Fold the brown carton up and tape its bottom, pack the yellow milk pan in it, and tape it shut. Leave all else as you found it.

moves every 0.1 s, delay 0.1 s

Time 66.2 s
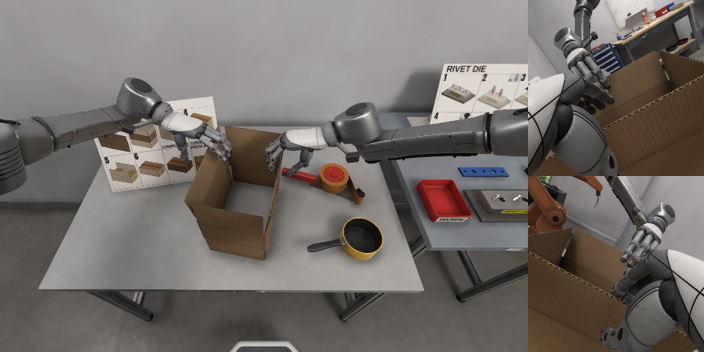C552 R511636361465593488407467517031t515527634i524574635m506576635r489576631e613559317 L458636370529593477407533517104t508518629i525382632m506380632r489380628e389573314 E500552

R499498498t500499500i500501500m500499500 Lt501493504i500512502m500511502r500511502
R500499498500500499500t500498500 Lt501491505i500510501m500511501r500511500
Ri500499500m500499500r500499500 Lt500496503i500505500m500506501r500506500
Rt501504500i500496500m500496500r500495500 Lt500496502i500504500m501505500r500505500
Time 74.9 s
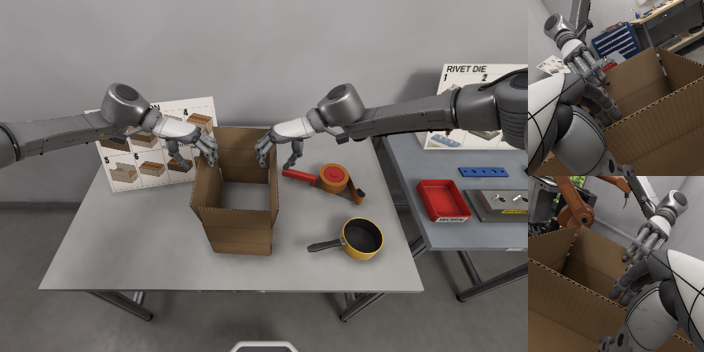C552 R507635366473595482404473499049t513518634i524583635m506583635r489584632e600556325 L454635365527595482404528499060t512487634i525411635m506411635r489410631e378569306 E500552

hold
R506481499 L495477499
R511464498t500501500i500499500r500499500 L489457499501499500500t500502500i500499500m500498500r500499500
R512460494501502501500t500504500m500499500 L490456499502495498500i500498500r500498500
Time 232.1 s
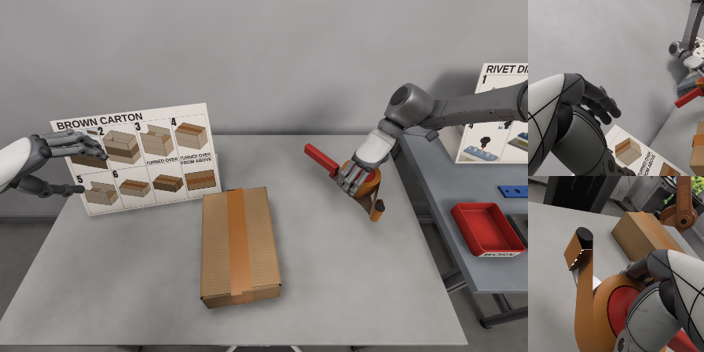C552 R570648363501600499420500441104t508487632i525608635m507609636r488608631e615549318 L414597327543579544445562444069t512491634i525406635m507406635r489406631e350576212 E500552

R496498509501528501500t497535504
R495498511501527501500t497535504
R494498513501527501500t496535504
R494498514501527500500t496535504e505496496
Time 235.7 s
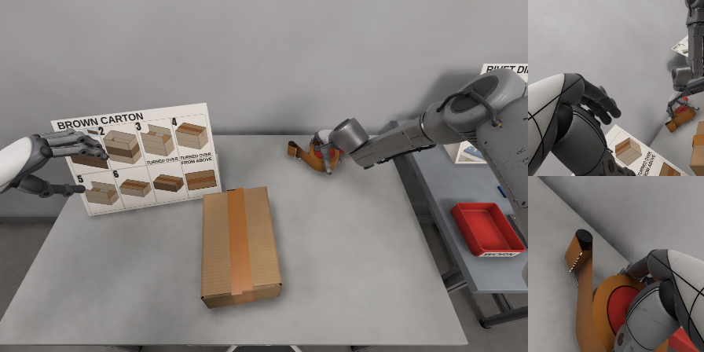C551 R549674409500600500481500598104t507474625i525622631m507621630r489621627e589563330 L414597328543579544445562444069t512491634i525406635m507406635r489406631e351576212 E500552

Rt499488494i500508492r500508494
Rt499492496i501503498m500503497
Rt500500501
Rt500504503
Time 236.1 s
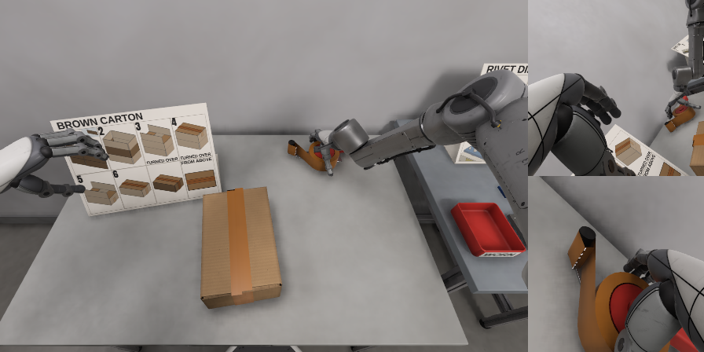C552 R549675408500600500481500598104t506465620i524632620m507632623r489631620e589563329 L414597327543579544445562444069t512491634i525406635m507406635r489406631e350576212 E500552

Rt500504503
hold
hold
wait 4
R500478499
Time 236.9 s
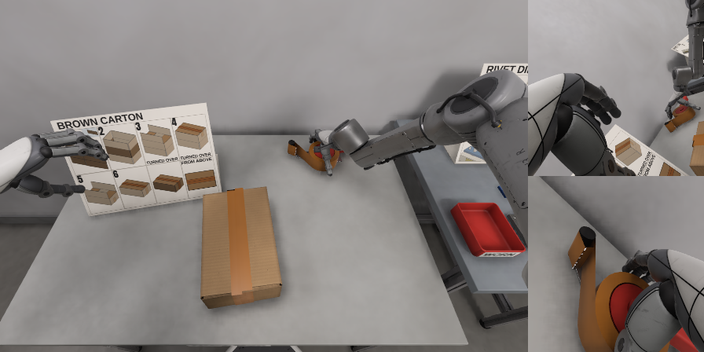C552 R549675408500600500481500598104t506471625i525631622m507631623r489632619e589563330 L414597327543579544445562444069t512491634i525406635m507406635r489406631e350576212 E500552

R501456499501499501500
R501445499503495501500
R501447497504490502500
R501447497506485502500
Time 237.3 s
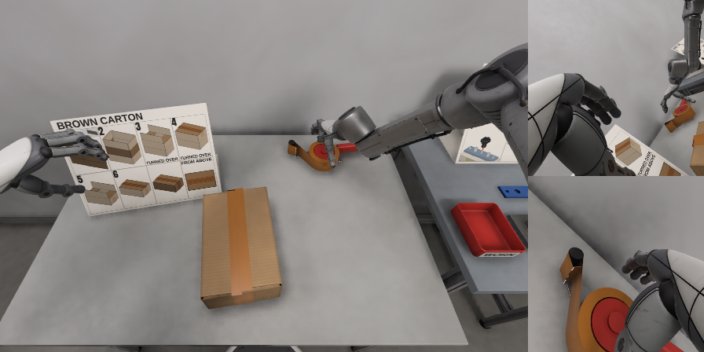C552 R549661408500600502479498598104t506471625i525631622m507631623r489632619e594551329 L414597327544579544445562444069t512491634i525406635m507406635r489406631e351576212 E500552

R502447498508481503500
R502448498509479505500
R503448498509479506500
R503448498508479507500
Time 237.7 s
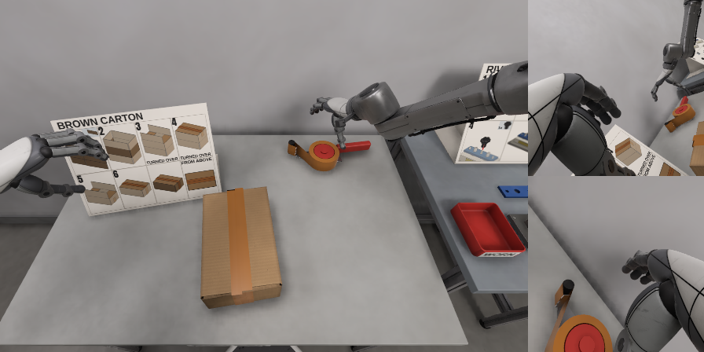C552 R549641408496599511459488590104t506471625i525631622m507631623r489632619e608543322 L414597328543579544445562444069t512491634i525406635m507406635r489406631e351576212 E500552

R503447498508479507500
R503448498508479508500
R503451498507480508500
R503468499504487505500e508507494
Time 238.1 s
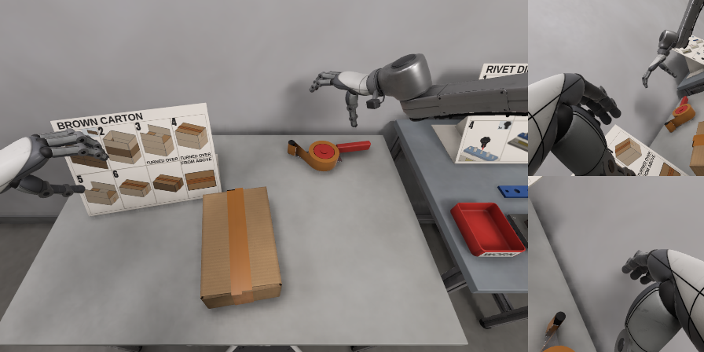C552 R549617408481596521433472569104t506471625i525631622m507631623r489632619e620543314 L414597328543579544445562444069t512491634i525406635m507406635r489406631e350576212 E500552

Re502507499
hold
R500499499500500501500
hold
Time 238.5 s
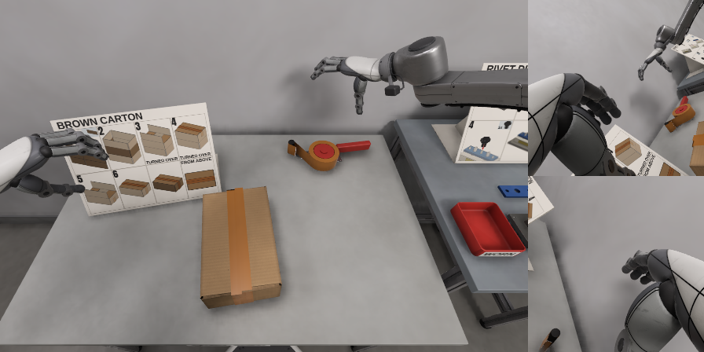C552 R549609408475594522427466560104t506471624i525631622m507631623r489632619e622544312 L414597328543579544445562444069t512491634i525406635m507406635r489406631e350576212 E500552

hold
hold
hold
hold
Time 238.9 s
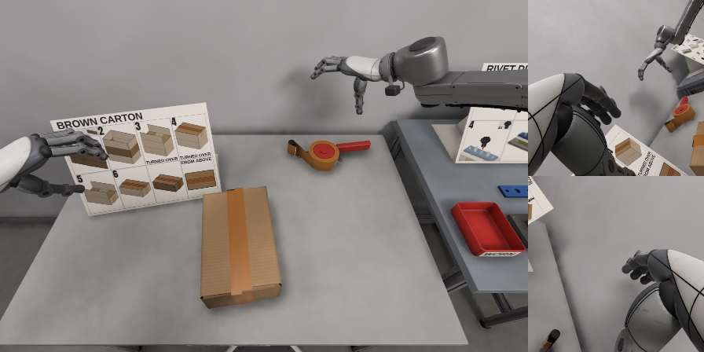C552 R549609408474594522427466560104t506471624i525631622m507631623r489632619e622545312 L414597328543579544445562444069t512491634i525406635m507406635r489406631e350576212 E500552

hold
hold
hold
hold
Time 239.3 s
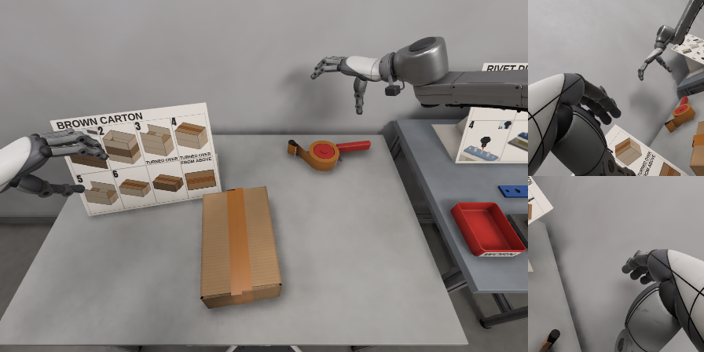C552 R549609408474594522427466560104t506471624i525631622m507631623r489632619e622545312 L414597328543579544445562444069t512491634i525406635m507406635r489406631e350576212 E500552

hold
hold
hold
hold
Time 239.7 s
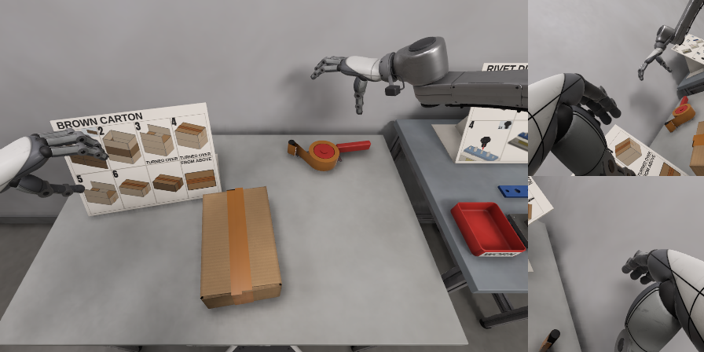C552 R549609408474594522427466560104t506471624i525631622m507631623r489632619e622545312 L414597328543579544445562444069t512491634i525406635m507406635r489406631e350576212 E500552

done
